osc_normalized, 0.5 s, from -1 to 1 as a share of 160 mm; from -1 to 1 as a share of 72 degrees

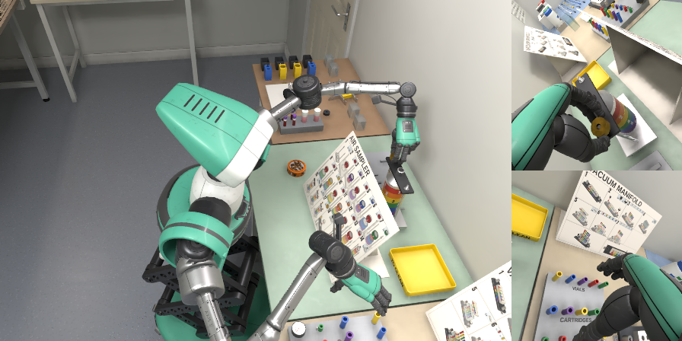R 476 -214 247, 0 0 -100, 100 0 0, 96, tips 15 -12 123, 21 106 124, 4 106 125, -13 107 122, -28 104 102. L 559 345 221, -1 1 -100, -25 97 1, 26, tips 15 -26 124, 24 -67 126, 6 -67 126, -10 -42 56, -22 -42 51. Base. Camera 336 -745 1188, -16 67 -72, 97 25 2

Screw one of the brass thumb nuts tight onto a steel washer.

[0.000, 0.000, 0.000, 0.000, 0.000, 0.000, -1.00, 0.000, 0.000, 0.000, 0.000, 0.000, 0.000, 0.000, 0.000, 0.000, 0.000, 0.000, 0.000, 0.000, 0.000, 0.000, -0.009, -0.007, -0.010, 0.006, 0.001, 0.782, 0.28, 0.004, 0.021, 0.001, 0.001, -0.020, 0.000, 0.000, -0.036, -0.004, 0.001, 0.014, 0.050, 0.003, 0.015, 0.043, 0.000, 0.000, 0.000]
